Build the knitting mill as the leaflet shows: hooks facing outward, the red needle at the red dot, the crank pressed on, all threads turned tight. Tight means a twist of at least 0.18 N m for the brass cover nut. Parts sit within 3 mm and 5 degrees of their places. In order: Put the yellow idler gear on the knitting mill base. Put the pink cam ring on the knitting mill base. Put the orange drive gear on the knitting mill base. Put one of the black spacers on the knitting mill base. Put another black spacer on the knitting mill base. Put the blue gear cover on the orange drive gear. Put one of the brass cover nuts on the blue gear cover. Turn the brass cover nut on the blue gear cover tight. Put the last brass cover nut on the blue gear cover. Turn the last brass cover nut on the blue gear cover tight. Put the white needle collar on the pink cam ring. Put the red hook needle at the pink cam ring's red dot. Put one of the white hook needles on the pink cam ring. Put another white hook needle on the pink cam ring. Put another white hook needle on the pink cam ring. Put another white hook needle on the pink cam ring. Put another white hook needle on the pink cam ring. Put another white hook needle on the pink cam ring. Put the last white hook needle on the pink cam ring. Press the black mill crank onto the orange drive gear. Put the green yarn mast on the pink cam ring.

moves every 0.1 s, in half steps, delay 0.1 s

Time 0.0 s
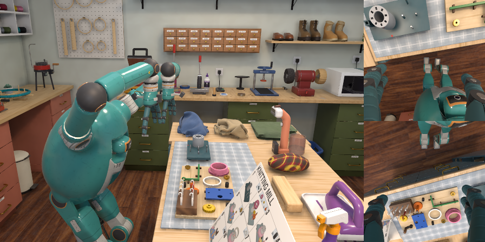C518 R471595533500600500526500596126t500425646i512574647m488574647e432552471 L486606599500600500474500403126t500575645i512426647m488426647e486562672

hold
R499492501e513510496 L500492500e510508496
R496472501500500497500e532520493 L497472500500500497500e520512490
R496454501499500496500e537516496 L496454501499500496500e521506487
R496446501e531504505 L496448501e515498487
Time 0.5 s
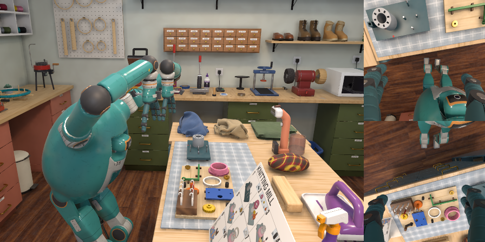C518 R470588533502600500526499596126t500425646i512574647m488574647e437555470 L485600599502600499474499403126t500575645i512426647m488426647e490563671

R499450501e524498508 L499450501e509492484
R503462500e519504512 L503462500e504496483
R506484497500500503500e515512511 L506484497501500501500e499504487
R509502498501500504500e515524508 L509502498501500504500e505518488
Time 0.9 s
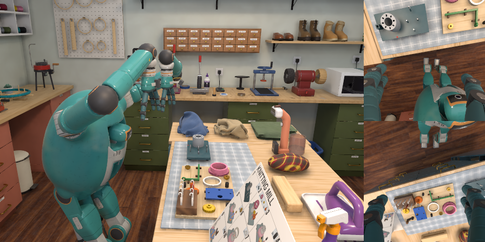C518 R470580533501600500526500596126t500425646i512574647m488574647e441555473 L486591599501600499474499403126t500575645i512426647m488426647e490562668

R507510499e514522504 Le509520492
L503508500
hold
hold
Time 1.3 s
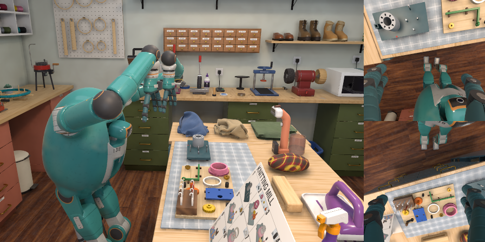C518 R472581533500600500526500596126t500425646i512574647m488574647e443558473 L486593599499600499474499403126t500575645i512426647m488426647e492565667

R489498488e481490488 L497494500
R483498475e462480475 L500490500e493482504
R470496454e434470460 L499480499e487468504
R455498435e411470448 L497472500e484464503
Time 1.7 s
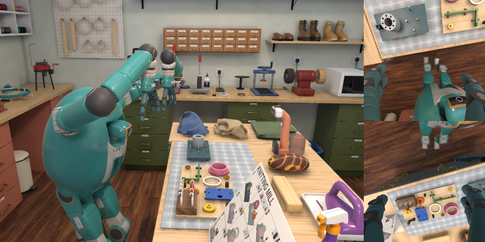C518 R468581527499600500526500596126t500425646i512574647m488574647e435554468 L486591599499600500474499403126t500575645i512426647m488426647e490562667

R446492422e394472447 L497462500e483462505
R445494420e401492452 L500464500e482460500
R448496423e413510457 L500468500e482462500
R453494429 L500468500e482464500
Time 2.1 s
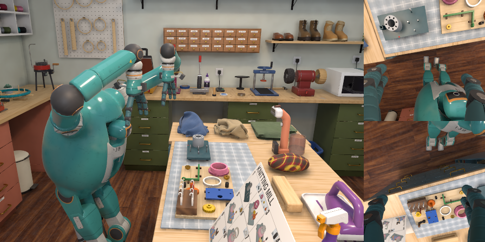C518 R456580510500600501526499596126t500425646i512574647m488574647e413552457 L486583599500600499474499403126t500575645i512426647m488426647e486553668

R466496447 L500476500e486474502
R479498468 L500484500e489480499
R491498487
hold
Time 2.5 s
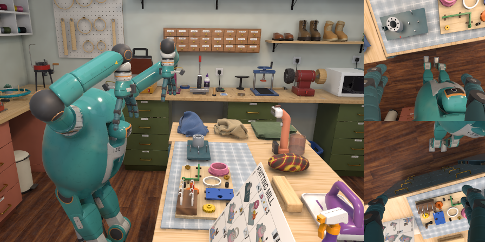C518 R450579502500600501526499596126t500425646i512574647m488574647e404554453 L486579599500600499474499403126t500575645i512426647m488426647e484549668

L501502501
hold
R500498500
hold
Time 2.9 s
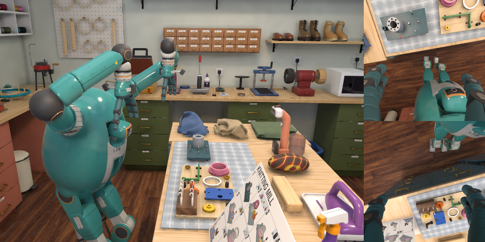C518 R451579502500600501526499596126t500425646i512574647m488574647e404554453 L486579599500600499474499403126t500575645i512426647m488426647e484549668

B500499500
B502496501
B504492503
B506488504
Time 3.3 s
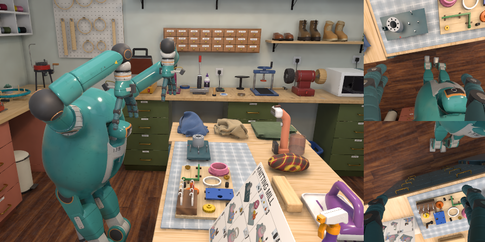C518 R451579501500600501526499597126t500425646i512574647m488574647e405554452 L486579598500600499475499403126t500575645i512426647m488426647e484549667

B508484505
B510480506
B511477508
B513474509
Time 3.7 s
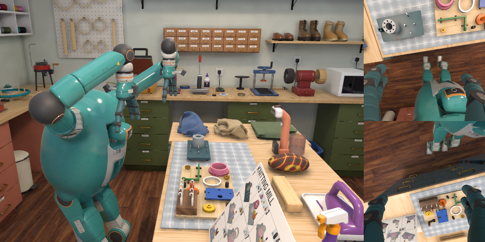C518 R455579493500600501524499597126t500425646i512574647m488574647e409554443 L488579590500600499477499403126t500575645i512426647m488426647e484549659

B515472510
B516469510
B516467511
B517465512
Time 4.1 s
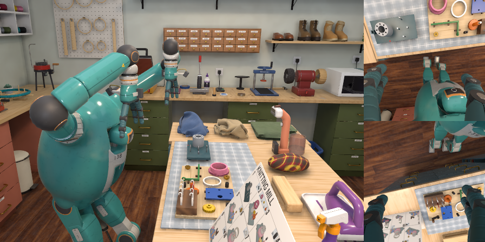C518 R461579480500600501521499598126t500425646i512574647m488574647e417554428 L491579578500600499480499402126t500575645i512426647m488426647e485549647

B518464512
B519463512
B519462512
B519462512
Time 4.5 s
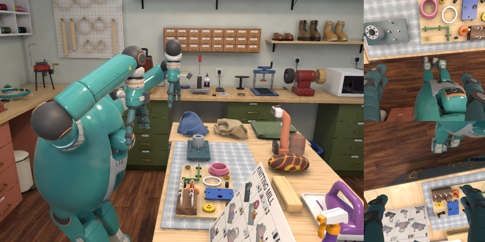C518 R468579464500600501517499598126t500425646i512574647m488574647e426554411 L495579564500600499483499401126t500575645i512426647m488426647e486549633

B518464512
B518465512
B517466512
B516467511
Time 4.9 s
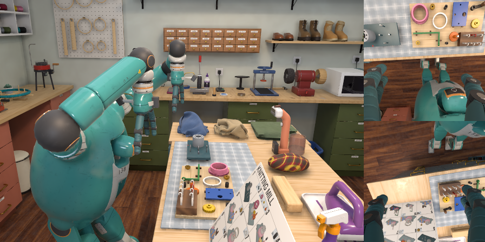C518 R476579450500600501514499599126t500425646i512574647m488574647e436554395 L499579550500600499487499401126t500575645i512426647m488426647e488549619

B515470510
B514473509
B513475508
B511478507
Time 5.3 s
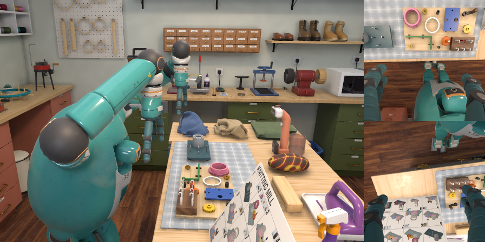C518 R483579438500600501511499599126t500425646i512574647m488574647e445554383 L503579539500600499490499401126t500575645i512426647m488426647e490549608

B509482506
B507486505
B505490503
B502494502
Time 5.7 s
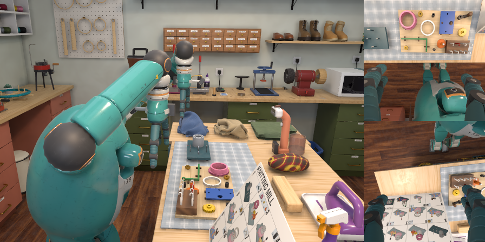C518 R487579432500600501509499600126t500425646i512574647m488574647e449554377 L505579534500600499491499400126t500575645i512426647m488426647e491549602

hold
hold
hold
hold
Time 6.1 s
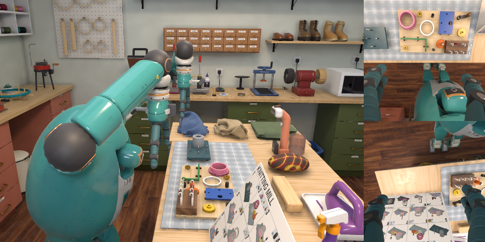C518 R487579432500600501509499600126t500425646i512574647m488574647e449554376 L505579534500600499492499400126t500575645i512426647m488426647e490549601

hold
hold
hold
L500502500t500499500i500501500m500501500
L503508492500502500500t500491500i500509500m500509500e499494496
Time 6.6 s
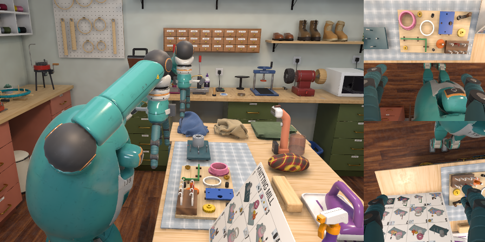C518 R487579432500600501509499600126t500425646i512574647m488574647e449554376 L505579534500600499492499400126t500575645i512426647m488426647e491549601

L510520481500506500500t500488500i500512500m500512500e499490493
L515534465500512500500t500489500i500511500m500511500e515502478
L520550453500516500500t500491500i500511500m500511500e530516468
L526558442500520500500t500493500i500511500m500511500e536520457
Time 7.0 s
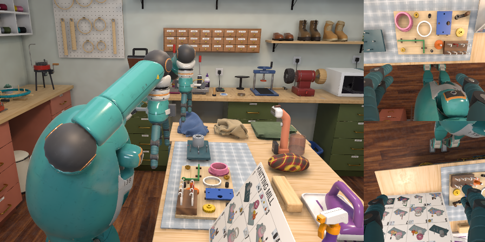C518 R487579432500600501509499600126t500425646i512574647m488574647e449554376 L507585528500600500485500401108t500563646i512438647m488438647e494549597

L531570435500522500500t500494500i500511500m500511500e541528450
L531572432500522500500t500494500i500511500m500511500
L531570432499522499500t500494500i500511500m500511500
L531570432499522499500t500493500i500511500m500511500
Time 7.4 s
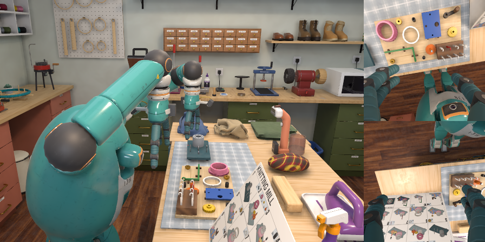C518 R487579432500600501509499600126t500425646i512574647m488574647e449554376 L514600514499600500469500405087t500555646i512451647m488451647e503556585

L531570432500524500500t500492500i500511500m500511500
L531570432500524500500t500491500i500511500m500511500
L532570434499522499500t500491500i500505500m500505500
L529570434499522499500t500491500i500505500m500505500
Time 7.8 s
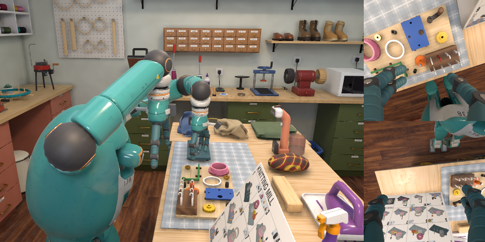C518 R487579432500600501509499600126t500425646i512574647m488574647e449554376 L521616499499600501452500412066t500546646i512464647m488464647e509565570

L529570434499522499500t500491500
L529572434499522499500t500497499i500505499m500505499
L528574438499520499500t500481496i500516497m500516497e506538438
L522574453499516499500t500497499i500502499m500502499e504536451
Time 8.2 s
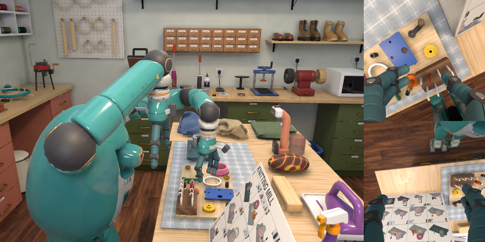C518 R487579432500600501509499600126t500425646i512574647m488574647e449554376 L527632484500600500438500421053t500538646i512468647m488468647e512574555

L516568470499510499500t500499500i500497500m500497500
L508552485500506500500i500492501m500492501
L502532496i500495501m500495501
L500516500
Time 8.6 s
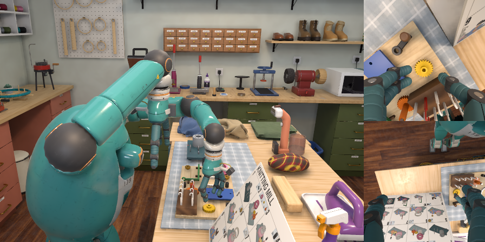C518 R487579432500600501509499600126t500425646i512574647m488574647e449554376 L530645479500600501433500426049t500534645i512468646m488468646e512581550

hold
hold
hold
L493510507
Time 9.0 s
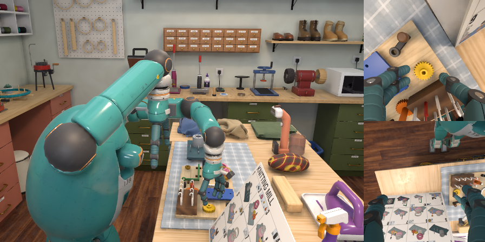C518 R487579432500600501509499600126t500425646i512574647m488574647e449554376 L530646479500600501433500426050t500534645i512467647m488467647e512581551

L488524511
L491538511
L497546505
L499538501
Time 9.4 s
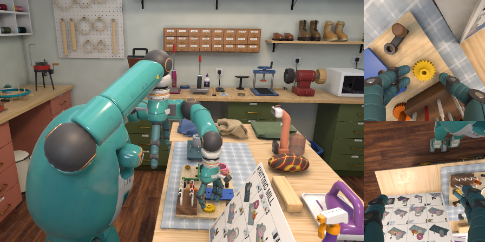C518 R487579432500600501509499600126t500425646i512574647m488574647e449554376 L528654480500600500433500426050t500534645i512467647m488467647e513585553

L500520500
hold
hold
L500502500499500501500t500496500i500505500m500505500
hold
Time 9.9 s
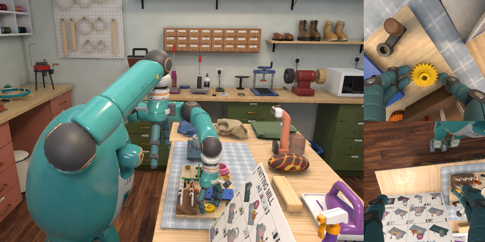C518 R487579432500600501509499600126t500425646i512574647m488574647e449554376 L528656481500600501433501426050t500534645i512467646m488467646e513586553

Lt500496500
Lt500496500i500505500m500505500
Lt500496500i500505500m500505500
Lt500496500i500505500m500505500
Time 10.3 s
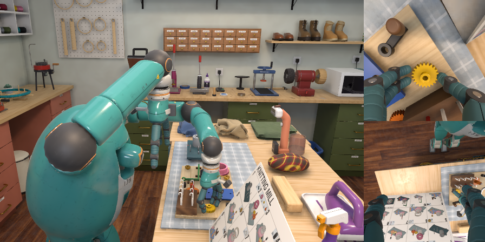C518 R487579432500600501509499600126t500425646i512574647m488574647e449554376 L528656481500600500433500426043t500530645i512470647m488469647e513586553

Lt500496500i500505500
Lt500501500i500501500
Lt500501500m500506500
hold
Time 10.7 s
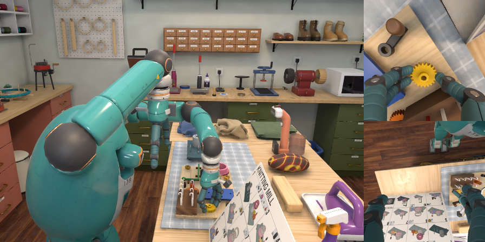C518 R487579432500600501509499600126t500425646i512574647m488574647e449554376 L528656481500600500433500426040t500528645i512473647m488470647e513586553

Lt500499500m500501500
Lt500494499i500505499m500505499
Lt500489497i500509498m500509498
Lt500487496i500511497m500512497
hold
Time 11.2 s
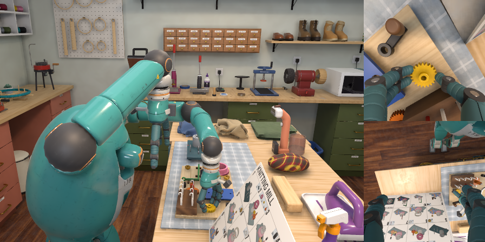C518 R487579432500600501509499600126t500425646i512574647m488574647e449554376 L528656481500600500433500426035t500526645i512473647m488474646e513586553

Lt500489497i500514497m500508498
hold
Lt500489497
hold
L497496497
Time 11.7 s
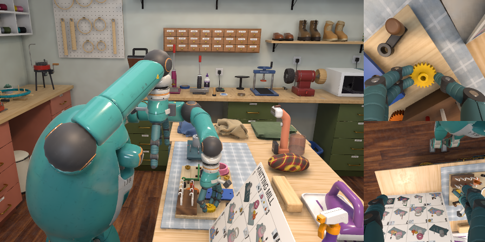C518 R487579432500600501509499600126t500425646i512574647m488574647e449554376 L528656481500600500433500426034t500525645i512473647m488474646e513586553

L497484497
L500458500
L501432507
L500428533500504500500
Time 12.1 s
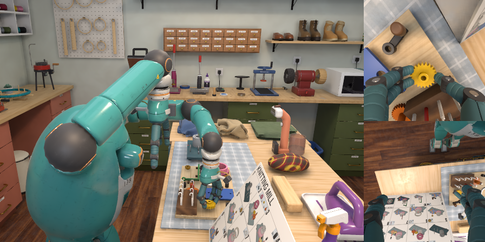C518 R487579432500600501509499600126t500425646i512574647m488574647e449554376 L528648481500600500433500426034t500525645i512474647m488475646e513582554

L498446569500510500500
L499466595500514500500
L500482605500516500500
L498492606500518500500
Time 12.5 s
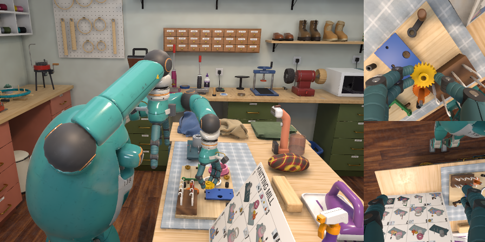C518 R487579432500600501509499600126t500425646i512574647m488574647e449554376 L528639499501600499426500433034t500525645i512474647m488475646e511577573

L497496607500518500500
L497498607500516500500e468490599
L498502606501516501500
L498502606503516500500
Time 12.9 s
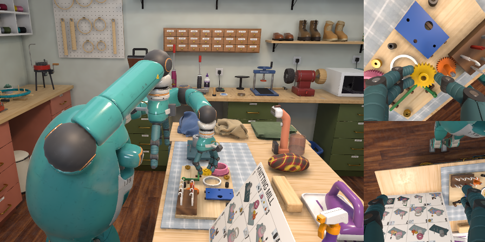C518 R487579432500600501509499600126t500425646i512574647m488574647e449554376 L527638523501600499418500443034t500525645i512474647m488475646e505575595

L500502608501516499500
L500500608500518500500
L498500606500518500500
L498500606500516500500
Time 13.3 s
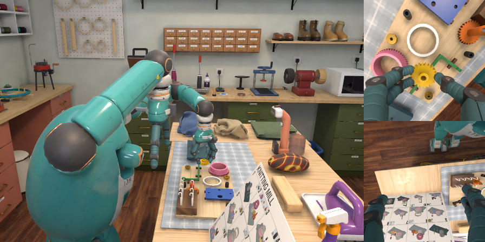C518 R487579432500600501509499600126t500425646i512574647m488574647e449554376 L527638547501600499411501454034t500525645i512474647m488475646e492575614

L498500606500516500500e430486566
L500500605500516500500
L500500605500516500500
L500500605500516500500
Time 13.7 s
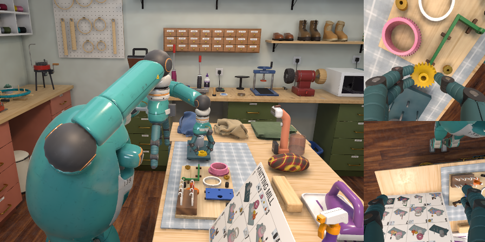C518 R487579432500600501509499600126t500425646i512574647m488574647e449554376 L527638571502600498406501466034t500525645i512474647m488475646e476573627

L498502606500516500500
L498502606500518500500
L500500605501518499500
L500502602501516499500
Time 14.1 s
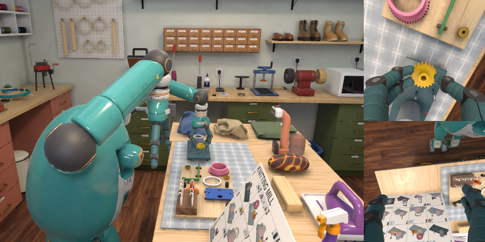C518 R487579432500600501509499600126t500425646i512574647m488574647e449554376 L526639595502600498402501478034t500525645i512474647m488475646e462571634

L499504592500514500500
L500510569500512500500
L501520537
L499520511
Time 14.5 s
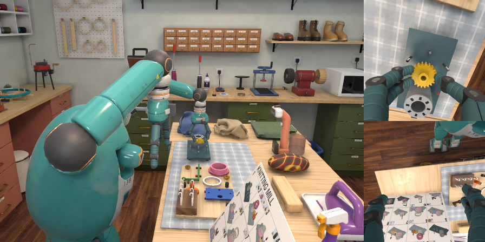C518 R487579432500600501509499600126t500425646i512574647m488574647e449554376 L526641610501600498401501486034t500525645i512474647m488475646e456570636

L500510500
hold
hold
hold
L499502501
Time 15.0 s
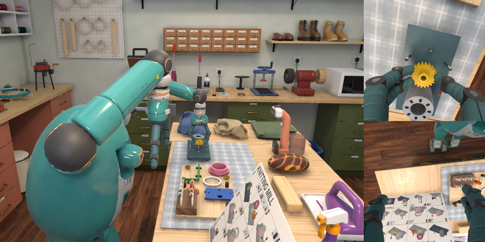C518 R487579432500600501509499600126t500425646i512574647m488574647e449554376 L526642610502600498401501486034t500525645i512474647m488475646e456570636

L496504504
L494504505
L493504507499500501500
L496508504
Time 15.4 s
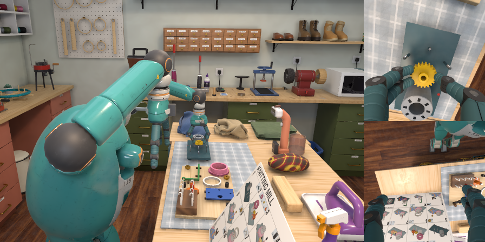C518 R487579432500600501509499600126t500425646i512574647m488574647e449554376 L524643611501600498401501486034t500525645i512474647m488475646e455570637

L500510503
L500512500
L500512500
L500510500
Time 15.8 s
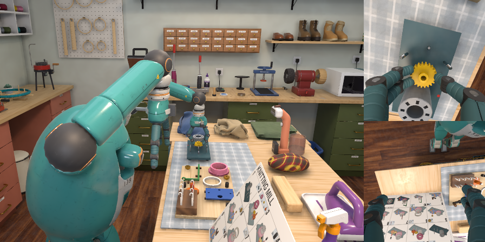C518 R487579432500600501509499600126t500425646i512574647m488574647e449554376 L524646612501600498401501486034t500525645i512474647m488475646e455570637

L500510500
L500512500
L500512500
L500510500
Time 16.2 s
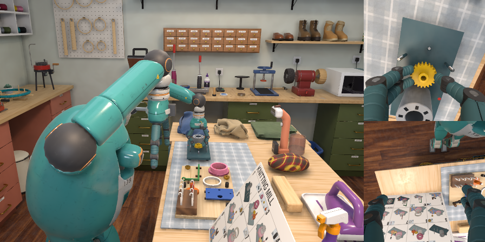C518 R487579432500600501509499600126t500425646i512574647m488574647e449554376 L524648612501600498401501486034t500525645i512474647m488475646e455571637

L500510500
L500512500
L500512500
L500512500
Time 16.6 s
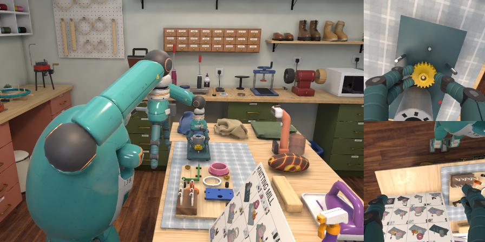C518 R487579432500600501509499600126t500425646i512574647m488574647e449554376 L524651612501600498401501486034t500525645i512474647m488475646e456571637

L500510500
L500510500
L500510500
hold
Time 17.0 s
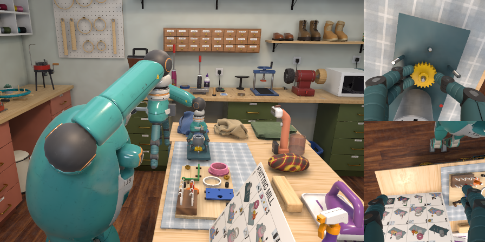C518 R487579432500600501509499600126t500425646i512574647m488574647e449554376 L524653612501600498401501486034t500525645i512474647m488475646e456572637

hold
Lt500491498i500510497m500505499
Lt500496499i500504499m500502500
Lt500501500i500499500m500499500
Lt500502500i500498500m500498500
Lt500503500i500497500m500497500
Lt500503500i500497500m500496500
Lt500503500i500497500
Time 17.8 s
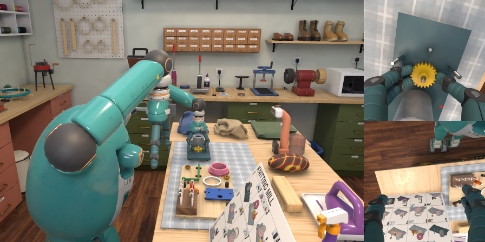C518 R487579432500600501509499600126t500425646i512574647m488574647e449554376 L524653612501600498401501486040t500529645i512472647m488472646e456572637

Lm500497500
L501500501t500502500i500498500
L501488501i500498500m500498500
L500472500i500499500m500499500
L499446499m500500501
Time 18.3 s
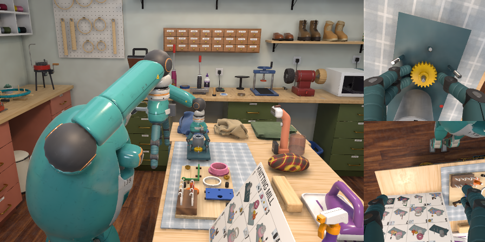C518 R487579432500600501509499600126t500425646i512574647m488574647e449554376 L524651612501600498401501486045t500531645i512469647m488469646e456571637

L500426494t500504500i500497500m500497500
L515436463t500512500i500488500m500488500
Re499500501 L530466425t500520500i500480500m500480500e550502484
L538492404501502501500t500519500i500481500m500481500
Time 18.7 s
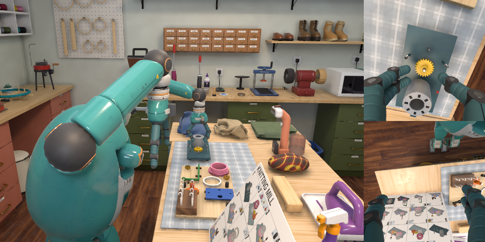C518 R487579432500600501509499600126t500425646i512574647m488574647e449554376 L527638606501600498401501486057t500538645i512463647m488464646e459570635

L541506399
L540516400501500501500t500506500
L539516403
L541518402501500499500
